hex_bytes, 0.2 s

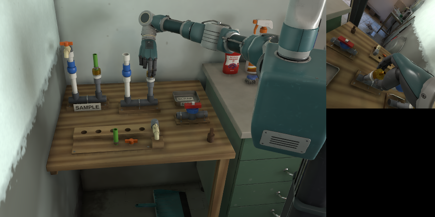R -34 605 1227, -4 100 1, 7 1 -100, 28, tips 14 22 124, 23 65 125, 6 66 125, -10 43 56, -22 42 51. Base. Camera 793, 2 54 84, 100 -3 0

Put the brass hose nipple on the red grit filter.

80080A7FA8057FB8C6DD88017EB80D800800800800800800800800800800800800800800800
